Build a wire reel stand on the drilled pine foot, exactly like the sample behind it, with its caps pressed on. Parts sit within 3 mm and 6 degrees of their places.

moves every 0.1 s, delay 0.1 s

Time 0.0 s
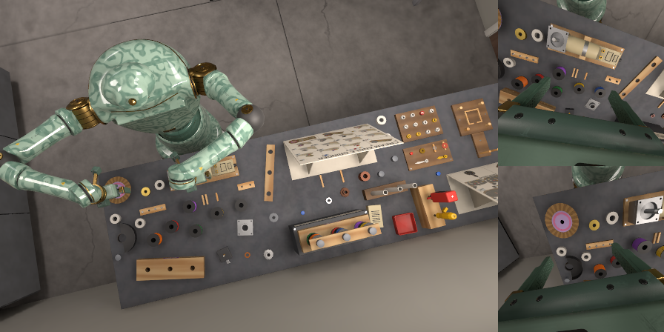C583 R365793255500600501595500530110e297737279 L448777270500600499595501531110e500731319

hold
R500500501
L500500500500502500500
L499500499499504500500
L499500497499506501500e500501499
L499501495499509501500
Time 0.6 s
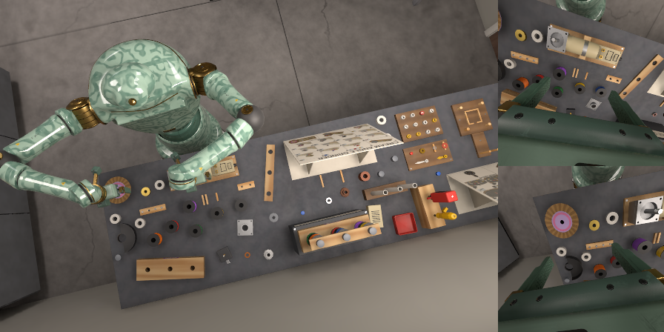C583 R365793255500600501595500530110e297737279 L448777269500600499596501528110e500732319

L499502494498512501500e500503498
L498502493498515501500e499502498
L498502491498517501500e499503497
L498503490497519502500e500504497
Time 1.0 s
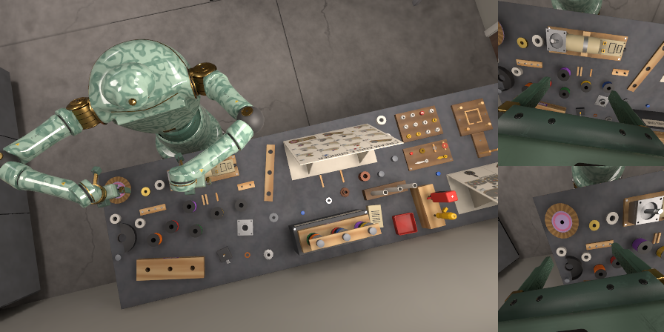C583 R365793255500600501595500530110e297737279 L448778266498600497599503510110e499733318

L498503489496521502500e500504497
R500499500 L498504487495524501500e500506496
L497504486495526501500e499506495
L497504485495527500500e499507495
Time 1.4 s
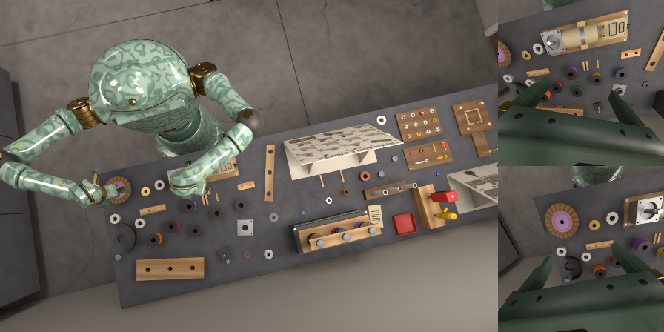C583 R365793255500600501595500530110e297737279 L447780261494600493597504478110e499735316

L498504485493529500500e499506495
L498505484493531499500e500509495
L499505482492532499500e500510494
L498506482491533498500e500509495
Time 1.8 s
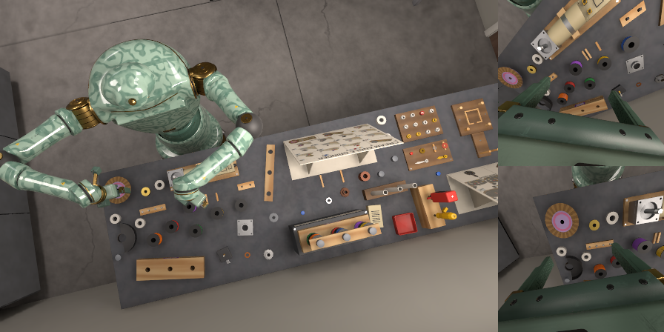C583 R365793255500600501595500530110e297737279 L446782254491599487578500438110e498738314

L499506482491534497500e499508495
L499506481490535496500e499510494
L499506480489535496500e499508495
L499507481489535495500e500509496
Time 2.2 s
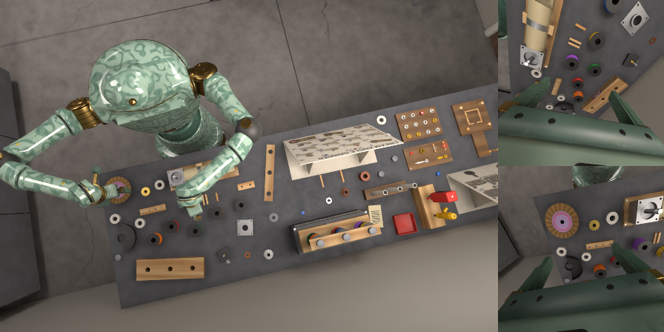C583 R365793255500600501595500530110e297737279 L446785246487597480537486408110e498742311

L500507481489536493500e499510495
L500506480488536493500e500509495
L501507481488535492500e499511495
L502507482488534491500e499511495
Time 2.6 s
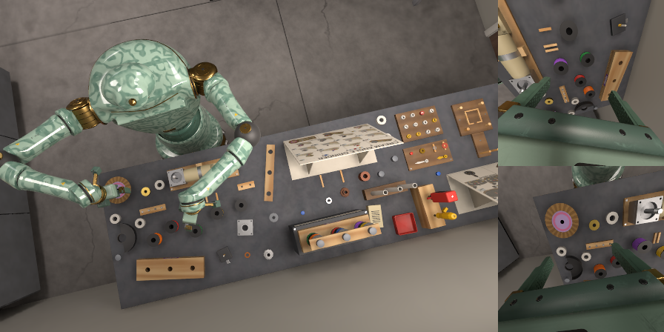C583 R365793255500600501595500530110e297737279 L446788237484595473483470406110e497746309

L502507482488533490500e499510496
L502507482488532490500e499508497
L502507483488531490500e500510497
L502507484488530489500e499510496
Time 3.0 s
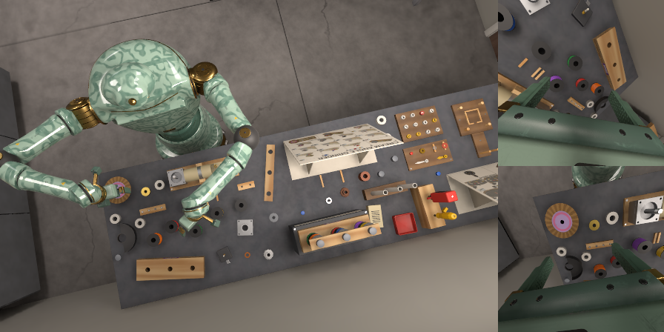C583 R365793255500600501595500530110e297737279 L447791228482592466436463433110e496751307

L503506485488529488500e499510496
L503506486489527489500e499507497
L503506487490524489500e499506498
L503505489491523489500e499507498
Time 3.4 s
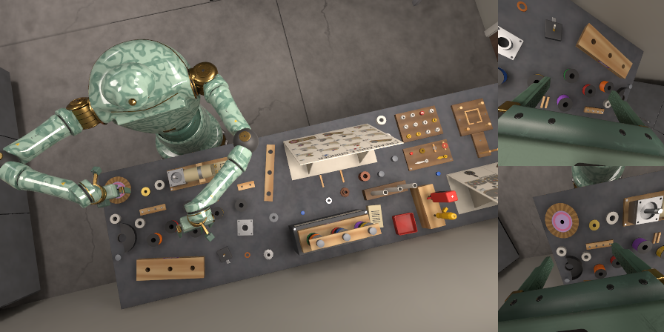C583 R365793255500600501595500530110e297737279 L449794221481589459409469474110e496755305

L503505489491521490500e499507497
L503505490492519491500
L502505492493517491500
L502503493494515492500
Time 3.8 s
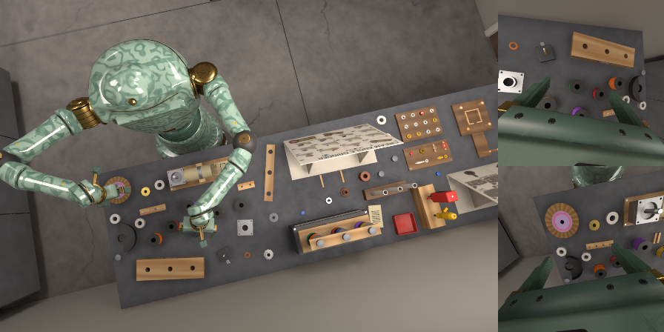C583 R365793255500600501595500530110e297737279 L450797217481587454402483508110e495758304

L502502494495512493500
L501503495495510494500e500501500
L501502496496508495500
L501500498498505497500
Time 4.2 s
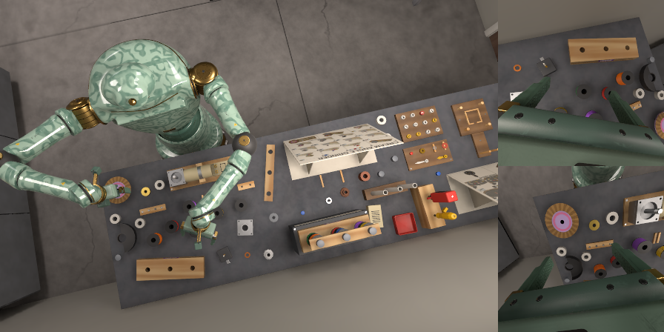C583 R365793255500600501595500530110e297737279 L451799214482585451404496528110e495760303

L500500500499503498500
L500500500
hold
hold
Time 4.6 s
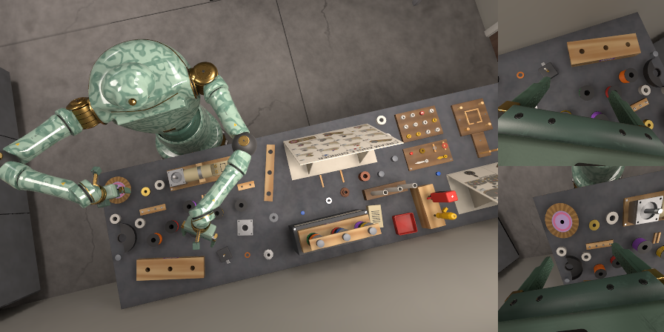C583 R365793255500600501595500530110e297737279 L451799213482585450406500534110e495760303

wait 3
L500499501
hold
hold
L500499501
R502499502500500499500
R506499503501500497500
R511498504502499495500e501500499
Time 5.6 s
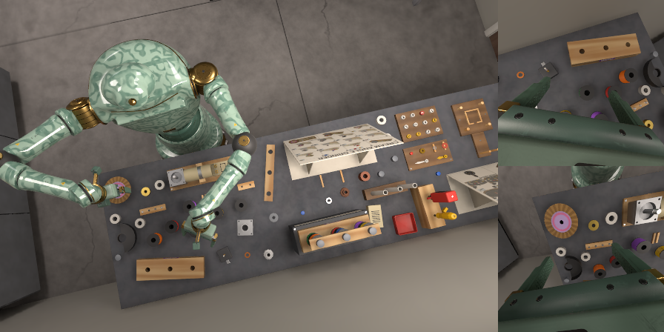C583 R366792256501600501595499530110e297737279 L451799213482585450406500534110e495760303

R516496505503499493500e502498499
R520494507504499491500e503498499
R525492509505499488500e502499499
R531489510506500485500e502500498
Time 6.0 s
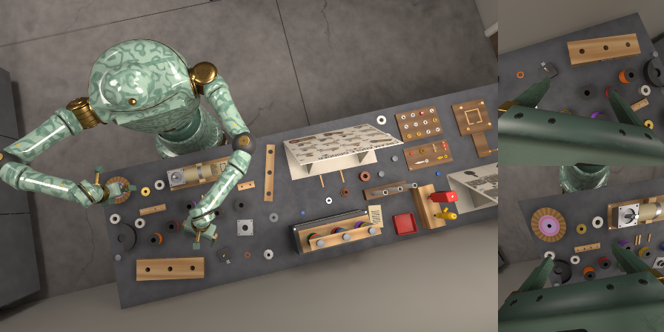C583 R374791258512599507594486531110e298736278 L451799213482585450406500534110e495760303

R535486511507501483500e502500498
R540481513508502480500e504499498
R543475514509503478500e503500498
R546468514511504476500e504500497
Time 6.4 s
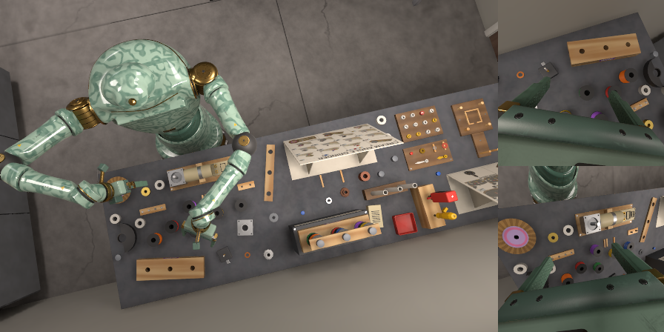C583 R390784263538591517587459526110e300736277 L451799213482585450406500534110e495760303

R548461513513506475500e505500496 L500499501
R548454510515508473500e506500496
R547447507517510472500e505501496
R544441501519513471500e505501496
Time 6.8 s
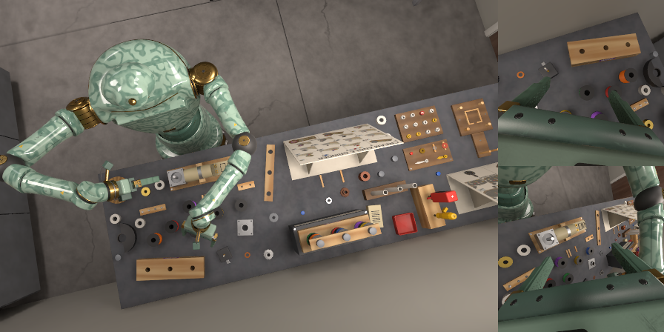C583 R411766268570566528568426505110e303735275 L451799213482585450406500534110e495760303

R540436495521515471500e505501496
R535432487523517472500e506502495
R528432479525519473500e506502495
R521435470527521474500e507502495
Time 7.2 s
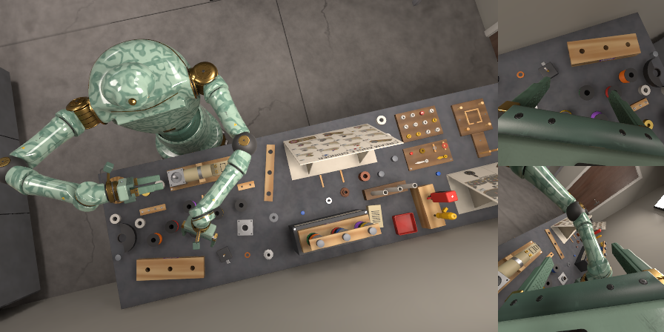C583 R428738265595524522530411466110e307734274 L451799213482585450406500534110e495760303

R514441463529522476500e507502495
R507449455532523478500e508503494
R501460451533523481500
R496473449534523485500
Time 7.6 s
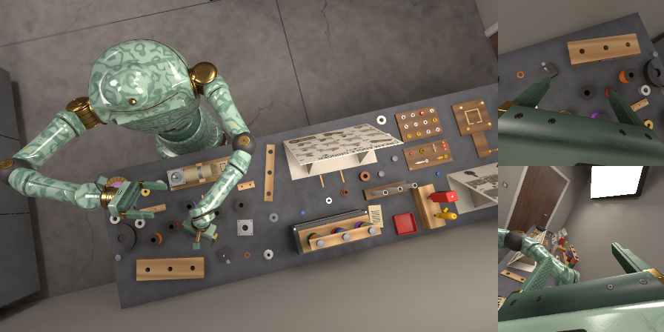C583 R433715247599488492486434427110e310734272 L451799213482585450406500534110e495760303

R492486449535523488500e508502495
R490499453535522491500e509505493
R488512458535521495500e509504494
R487524462531521500500e510502495
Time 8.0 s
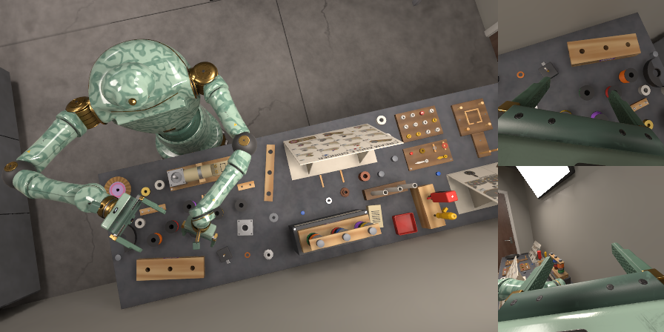C583 R430711226588489453452482414110e314734270 L451799213482585450406500534110e495760303

R487535469527520507500e511501495
R486541478525518511500e511501495
R486544489524514514500e512501495
R486544497522511516500e510501496
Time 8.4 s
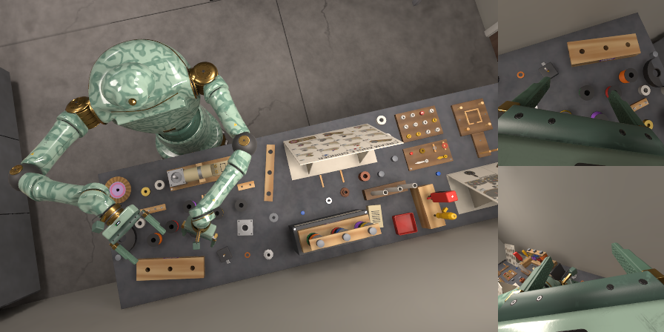C583 R425727214571522433430507429110e318735268 L451799213482585450406500534110e495760303

R487543504520508517500e512500496
R487539510519505517500e510500497
R487534514517503517500e509501497
R488529515515501516500e509501497
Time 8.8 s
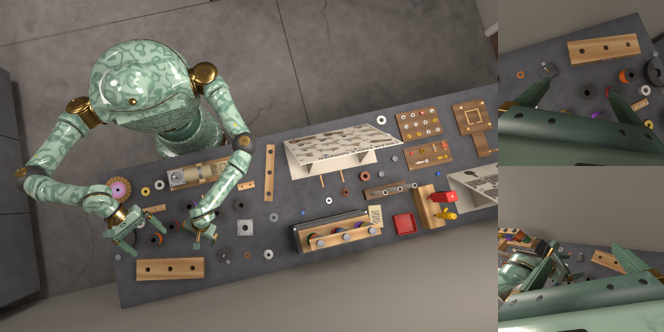C583 R419745216554557438422508439110e322736266 L451799213482585450406500534110e495760303

R489524516513499514500e509501497
R490520516512498513500e507501498
R491516515510497512500e508500498
R493512513508497510500e505500499
